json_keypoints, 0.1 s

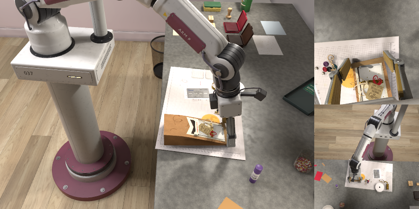R 278 669 781, -2 20 -98, 99 10 0, 86. Camera 840 508 1444, -70 -9 -71, -12 99 0
{"arm": {"points": [280.4, 645.5, 898.7, 224.7, 663.8, 781.2, 330.5, 674.6, 780.9]}}

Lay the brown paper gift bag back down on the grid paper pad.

{"arm": {"points": [279.3, 648.2, 890.1, 224.6, 664.1, 772.1, 329.1, 675.5, 772.0]}}
